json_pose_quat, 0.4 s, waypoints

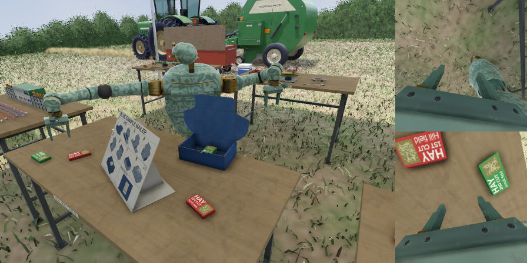R 413 -762 87, 4 -7 -100, 54 -84 8, 75. L 219 503 163, -1 -1 -100, 30 -95 0, 76. Base. Camera 1588 1 623, -91 1 -42, 3 100 -4
{"right": {"position": [0.413, -0.762, 0.087], "rotation": [0.038, 0.959, 0.280, 0.008], "gripper": 0.075}, "left": {"position": [0.219, 0.503, 0.163], "rotation": [0.002, 0.989, 0.150, -0.005], "gripper": 0.076}, "base": [0.000, 0.000, 0.000]}

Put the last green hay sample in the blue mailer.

{"right": {"position": [0.412, -0.763, 0.087]}, "left": {"position": [0.218, 0.502, 0.164], "rotation": [0.002, 0.989, 0.150, -0.004]}, "base": [-0.027, -0.032, 0.050]}
